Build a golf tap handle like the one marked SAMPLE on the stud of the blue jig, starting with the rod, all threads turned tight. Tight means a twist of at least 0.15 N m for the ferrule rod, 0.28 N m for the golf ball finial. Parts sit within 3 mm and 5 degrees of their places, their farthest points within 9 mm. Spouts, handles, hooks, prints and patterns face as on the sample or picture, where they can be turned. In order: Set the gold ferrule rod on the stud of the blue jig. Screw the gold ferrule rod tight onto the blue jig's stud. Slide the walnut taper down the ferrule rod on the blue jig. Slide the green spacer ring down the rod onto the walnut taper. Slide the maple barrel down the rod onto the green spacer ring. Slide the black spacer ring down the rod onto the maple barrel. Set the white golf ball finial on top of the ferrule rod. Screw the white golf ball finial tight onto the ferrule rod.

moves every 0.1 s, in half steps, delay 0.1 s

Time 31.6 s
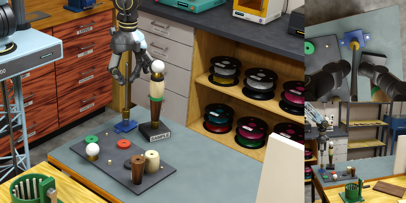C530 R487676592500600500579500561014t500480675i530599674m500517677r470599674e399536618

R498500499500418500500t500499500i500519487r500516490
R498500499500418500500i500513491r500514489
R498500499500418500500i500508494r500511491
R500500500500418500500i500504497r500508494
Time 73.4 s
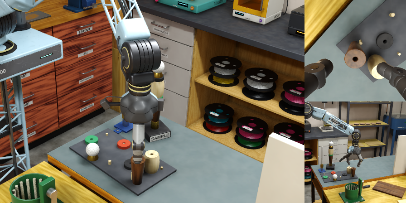C530 R499690513500600501496499600069t500453676i530625657m500545678r470625657e450575607

hold
hold
hold
hold
R502510501t500504500m500497500
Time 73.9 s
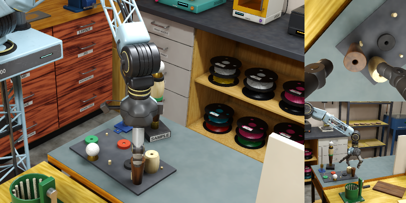C530 R499692513500600500496500600069t500453676i530625657m500545678r470625657e451576607

R504520501t500505500m500495500
R504532501t500505500
R502536501t500505500m500495500
R499534502t500505500m500495500
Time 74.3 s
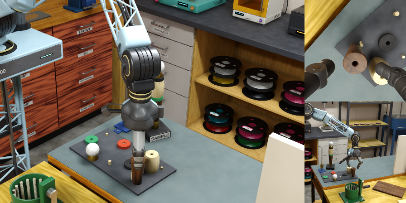C530 R500696514500600500496500600061t500456676i530625657m500541678r470625657e452577606

R500524500t500505500m500495500e508510500
R500512500t500505500m500495500e507506504
Rt500505500m500495500
Rt500505500m500495500
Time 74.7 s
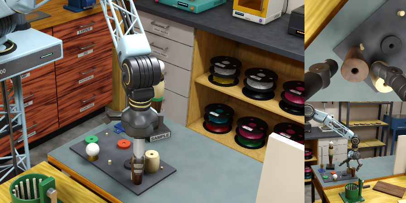C530 R500701514500600500496500600051t500461676i530625657m500536678r470625657e454580606

Rt500505500m500495500
Rt500505500m500495500
Rt500505500m500495500
Rt500505500m500495500
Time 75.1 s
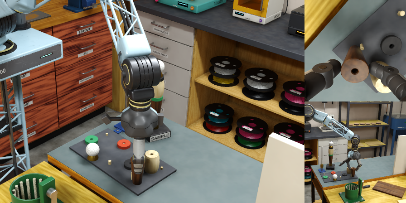C530 R500701514500600500496500600040t500467676i530625657m500530678r470625657e454580606

R500498500t500503499i500499501m500496499r500499501
R500488500t500507498i500496503m500489497r500494505
R499472502t500511496i500493506m500482494r500493506
R499448504i500493506m500482494r500493506
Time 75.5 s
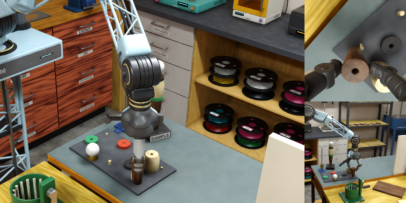C530 R500701514500600500496500600037t500469676i530623658m500529678r470624658e453579606

R497428510t500512497i500492506m500481494r500492506e481466523
R494408527498502499500i500492506r500492506e474450540
R492398548500504500500i500492506r500492506e465438554
R490394564500506500500i500492505r500492505e459432563
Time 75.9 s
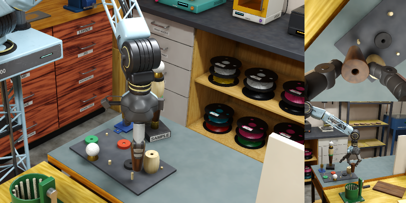C530 R499688516500600500496500600035t500470676i530614666m500528678r470614666e450572611

R487398571502506501500i500492505r500492505e457436567
R485404579502508501500
R485408585501508502500i500494503r500493504
R485412587499510502500
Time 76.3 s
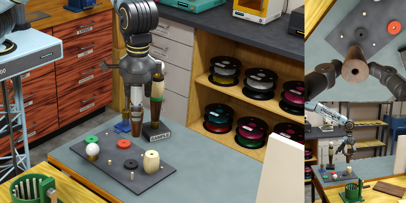C530 R497667530501600500500500600035t500470676i530605671m500528678r470605671e440559624

R486418592501510502500i500495503r500495502e442446570
R484422597501510502500i500495502r500497501e438450569
R483428601501508502500r500497501e433452566
R481436607502508501500r500496502e424452561
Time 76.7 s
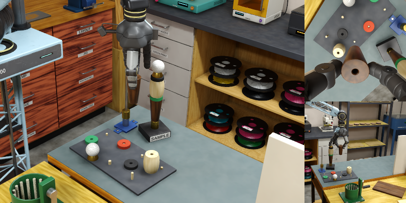C530 R494650548501600499507501600035t500470676i530599675m500528678r470599675e428547638

R480444611502508501500i500497501
R481456615
R481470615501504502500
R481488607e427474529
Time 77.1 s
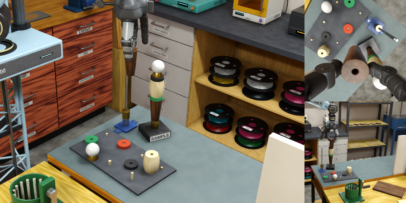C530 R490638570501600499512501599035t500470676i530595676m500528678r470595676e410537650

R484504591501500502500e444482521
R491512566
R494512542
R496508520
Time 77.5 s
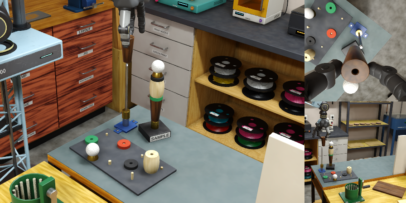C530 R487638589501600499513501599035t500470676i530595676m500528678r470595676e397532654

hold
hold
hold
hold
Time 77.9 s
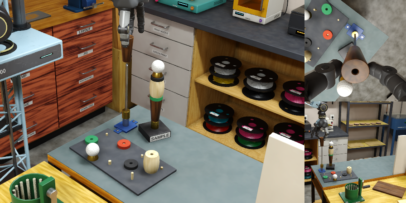C530 R487639592500600500513500599035t500470676i530595676m500528678r470595676e396532654

R499506502
R499514502
R500520500
R501522498
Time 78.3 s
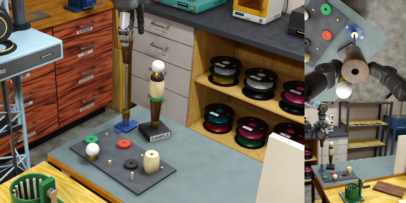C530 R487641592500600500513500599035t500470676i530595676m500528678r470595676e397532654

R501534498
R501550498
R500568500e538514511
R500582500e545518511
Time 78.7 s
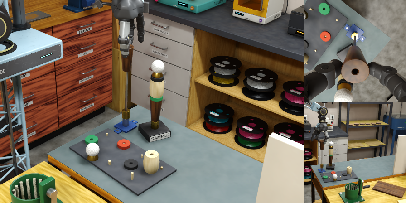C530 R487649592500600500513500599035t500470676i530595676m500528678r470595676e401533655

R500590500e550520508
R500590500e551522504
R500590500e551524504
R499588502e552526501
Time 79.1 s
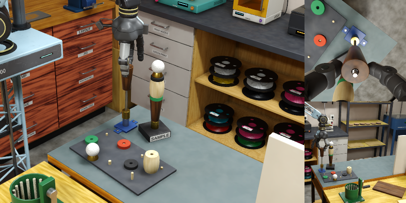C530 R487667592500600500513500599035t500470676i530595676m500528678r470595676e411538657

R500580500e547524497
R498568499e540520497
R500548500
R500530500
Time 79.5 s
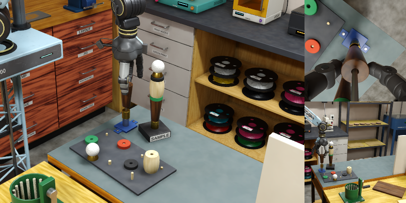C530 R487683592500600500513500599035t500469676i530594676m500528678r470595677e421543656

R500514500
hold
hold
hold
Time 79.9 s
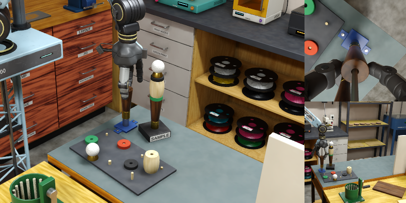C530 R487686592500600500513500599035t500469676i530594676m500528678r470595677e424544656

Rt500506498m500490497
Rt500499500m500499500
Rm500501500
R498496499
R496482499t500499500m500501500
R488466499
R461448491t500495500i500502499m500505500r500502499
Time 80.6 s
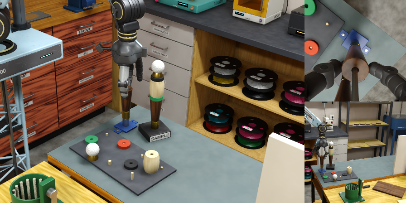C530 R487684591500600500513500599040t500467676i530594676m500530678r470595677e422543656

R431442480t500491500i500515492m500509500r500516492e424460490
R402456463t500493500i500520489r500522487e418462480
R390480447i500520488m500505500r500520487e431470471
R394512429501504502500i500516488r500511491e465484463
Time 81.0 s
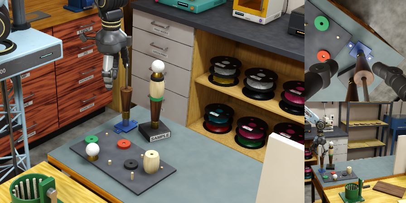C530 R472674586501600500513500599054t500460676i530610668m500538678r470612667e408536654

R406534414501510502500i500511491r500509493e507502460
R430560406499530502500r500507495e559524461
R457578406499548502500i500504497e597544462
R488592421499560502500r500505495e620560462
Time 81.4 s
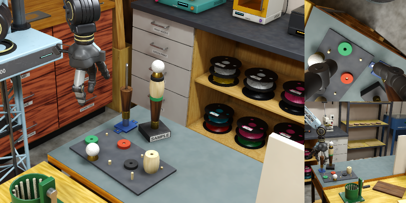C530 R454682569501600501526499597056t500460676i530623658m500539678r470619662e408536646

R511596441499560502500i500501499r500505495e620570462
R529594473498548499500e602566474
R536592506498532499500
R532576526498516499500
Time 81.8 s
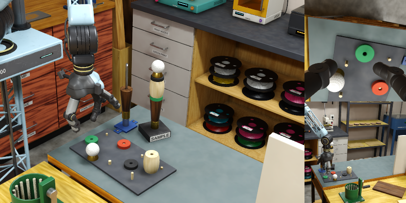C530 R457701559500600501559499580056t500460676i530624657m500539678r470624657e431549638

R521554527498506499500
R509528517
R502510509
hold
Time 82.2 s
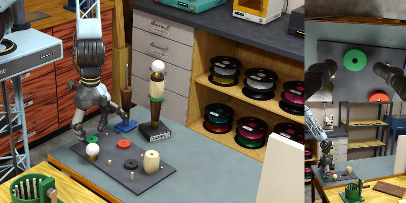C530 R460711563500600500563500577056t500460676i530624657m500539678r470624657e439555637

hold
hold
R502500501
R502506501
R500510500
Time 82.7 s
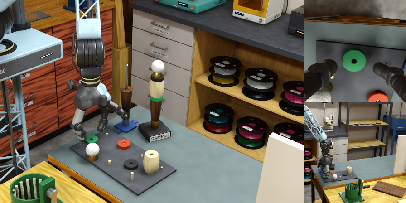C530 R460711564500600500563500578056t500460676i530624657m500539678r470624657e439555637

R498512499
R498512499
R500512500
R500512500e511508499
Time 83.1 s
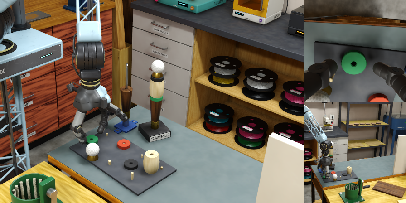C530 R460714564500600500563500577056t500460676i530624657m500539678r470624657e440556636

R500512500
R500512500
R501512498
R500508500
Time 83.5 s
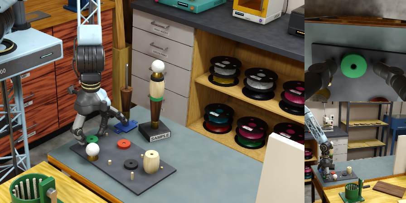C530 R460716564500600500563500577056t500460676i530624657m500539678r470624657e442558635

R500500500
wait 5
Rt500501500m500499500
Rt500504500m500496500
Rt500505500m500495500
Rt500505500m500495500
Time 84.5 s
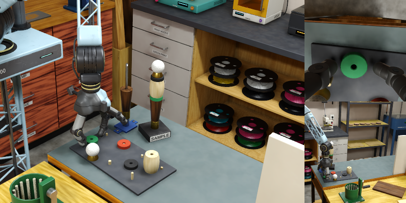C530 R460717564500600500563500578055t500460676i530624657m500538678r470624657e442558634

Rt500505500m500495500
Rt500505500m500495500
Rt500505500m500495500
Rt500505500m500495500
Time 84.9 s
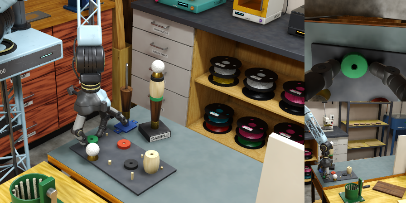C530 R460717564500600500563500578043t500465676i530624657m500532678r470624657e442558634

Rt500501500m500499500
Rt500504499i500498502m500494498r500498502
Rt500507498i500495504m500489497r500496504
Rt500509497i500493506m500486496r500493506
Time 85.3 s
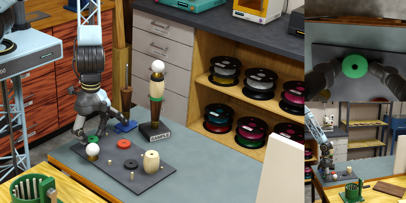C530 R460716564500600500563500578039t500467676i530624658m500530678r470624657e442558635

Ri500492506r500492506
R500490500t500510497i500492506m500487496r500492506
R498476499t500509498i500492506r500492506
R498452499i500492505m500486496r500492505
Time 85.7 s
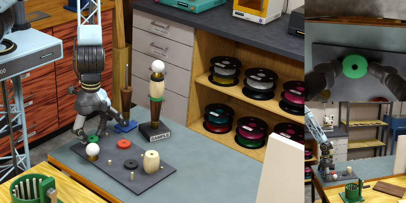C530 R460715564500600500563500578037t500468676i530614665m500529678r470615664e441557635

R500430500i500492505r500492505e461466532
R500404500t500506499i500492505m500493499r500492505e448456543
R499386502t500496502i500499501m500508504r500500501e436452546
R500408500t500499502i500519487m500505504r500518487e448462535
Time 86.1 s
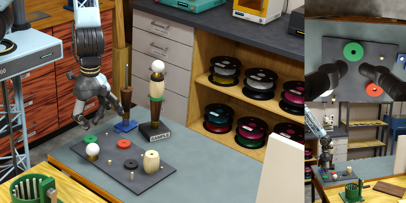C530 R460700564500600500563500578015t500477674i530605671m500515674r470606671e434551640

R500456500t500501502m500502503
R501492498m500497501
Rt500504500m500495500
Rt500505500m500495500
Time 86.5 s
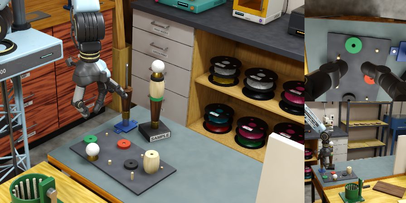C530 R460691564500600500563500577018t500477676i530624658m500518678r470623658e427546645

Rt500505500m500495500
Rt500505500m500495500
Rt500505500m500495500
Rt500505500m500495500
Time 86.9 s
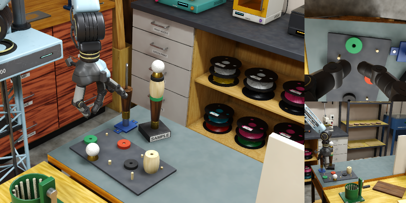C530 R460691564500600500563500577008t500482676i530625657m500513678r470624657e427546645

Rt500505500m500495500
Rt500501500m500503500
R498500491t500496500m500508500
R500502479t500491500m500511500
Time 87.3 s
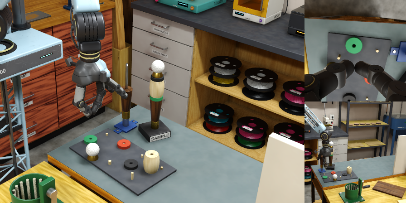C530 R460691564500600500563500578001t500486676i530625657m500510678r470624657e427546645

R496526472500502500500t500489500m500512500
R493556473500506500500t500488500m500512500
R493576496500510500500t500487500m500512500e547534476
R498576522500514500500t500487500m500512500e542532493
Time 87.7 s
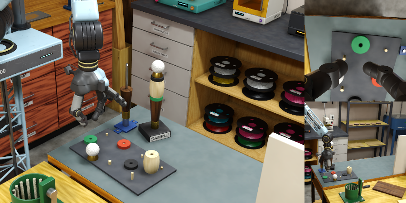C530 R459698559500600500565500576026t500474676i530625657m500524678r470624657e431549640

R501564534498512499500t500487500m500512500e531524501
R501550523498508499500m500509500e522518496
R500530508t500494500e514512496
R499512502501502498500e505504497
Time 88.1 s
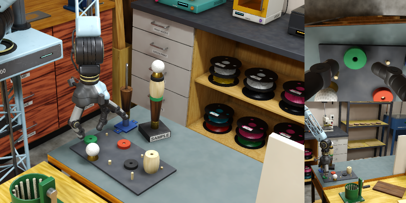C530 R459711564499600500571501571052t500461676i530625657m500537678r470624657e439555639

Re501498498
hold
R500500500
hold
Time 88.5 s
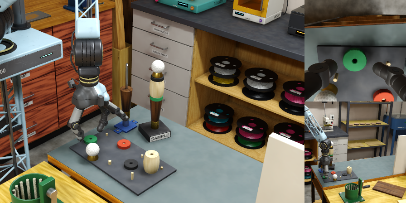C530 R459711564500600500571500570055t500460676i530625657m500538678r470624657e439555638

R500504500
R500508500
R500510500
R500510500
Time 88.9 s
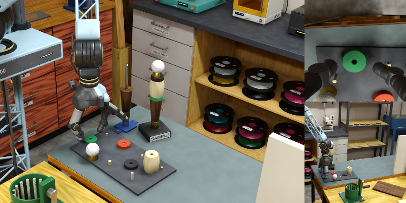C530 R459712564500600500571500571055t500460676i530625657m500538678r470624657e440556638

R500510500
R500510500
R500510500
R500510500
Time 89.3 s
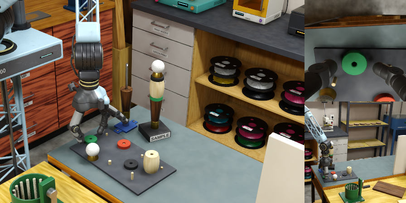C530 R459714564500600500571500570055t500460676i530625657m500538678r470624657e441557637

R500510500
R500510500
R498510499
R500508500
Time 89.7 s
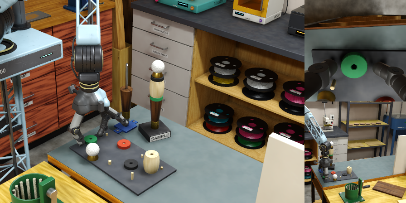C530 R459717564500600500571500570055t500460676i530625657m500538678r470624657e442558635

R500500500
hold
hold
hold
hold
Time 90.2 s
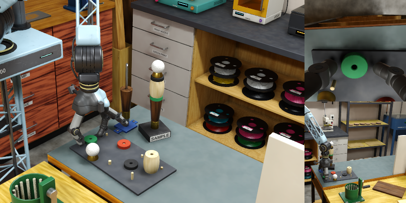C530 R459717564500600500571500570056t500460676i530625657m500538678r470624657e442558635

hold
Rt500501500m500499500
Rt500505500m500495500
hold
Rt500505500m500495500
Rt500505500m500495500
Rt500505500m500495500
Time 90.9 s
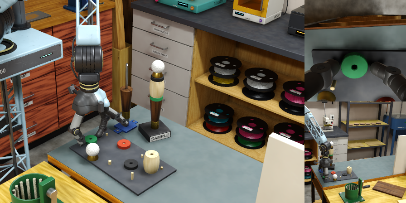C530 R459717564500600500571500570047t500464676i530625657m500533678r470624657e442558635

Rt500505500m500495500
Rt500505500m500495500
Rt500501500m500498500
Rt500504499i500498502m500494498r500498502
Rt500507498i500494505m500489497r500493506
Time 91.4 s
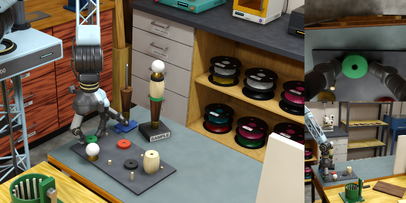C530 R459716564500600500571500570040t500467676i530625657m500530678r470624657e442558635

Rt500509497i500493506m500487496
Ri500492506r500492506
Rt500510497i500492506m500487496r500492506
Rt500509498i500492506r500492506
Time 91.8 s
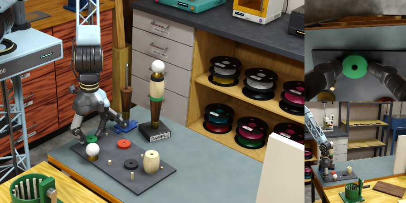C530 R459717564500600500571500570037t500468676i530617664m500528678r470616664e442558635

Ri500492505r500492505
Ri500492505r500492505
Ri500492505r500492505
R500498500i500492505r500492505
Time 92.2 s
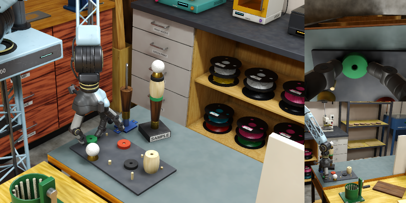C530 R459717564500600500571500570037t500468676i530607670m500528678r470607670e442558635

R500494500i500492504r500492504
R500490500
R500484500
R498484499i500496502r500496501
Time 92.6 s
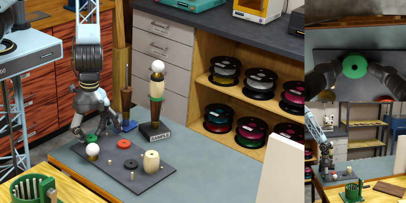C530 R459715564500600500571500570037t500468676i530598675m500528678r470598675e441557635

hold
hold
hold
hold
